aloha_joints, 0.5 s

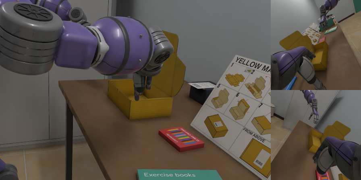R joints 56 68 -40 100 109 -57 -59, 457 -248 899, 6 16 -98, 34 93 17, 0, tips 21 44 80, 17 48 124, 6 44 74, -10 40 66. L joints 78 73 -71 111 103 -36 -40, 457 202 903, 10 -18 -98, -48 85 -20, 96, tips 15 12 123, 21 -106 124, 4 -106 125, -13 -107 122. Torso joints 438. Base. Camera 127 -961 1172, 39 87 -31, 92 -38 8
[1.358, 1.275, -1.232, 1.942, 1.804, -0.621, -0.694, 1.00, 0.015, 0.012, 0.123, 0.021, -0.106, 0.124, 0.004, -0.106, 0.125, -0.013, -0.107, 0.122, 0.979, 1.182, -0.693, 1.754, 1.901, -0.999, -1.024, 0.00, 0.021, 0.044, 0.080, 0.017, 0.048, 0.124, 0.006, 0.044, 0.074, -0.010, 0.040, 0.066, 0.438, 0.000, 0.000, 0.000]

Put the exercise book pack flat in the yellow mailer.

[1.355, 1.277, -1.230, 1.941, 1.814, -0.620, -0.702, 1.00, 0.015, 0.012, 0.123, 0.021, -0.105, 0.124, 0.004, -0.107, 0.125, -0.013, -0.107, 0.122, 0.979, 1.182, -0.693, 1.756, 1.900, -0.999, -1.023, 0.00, 0.021, 0.044, 0.080, 0.017, 0.048, 0.124, 0.006, 0.043, 0.074, -0.010, 0.040, 0.066, 0.438, -0.015, -0.038, 0.002]
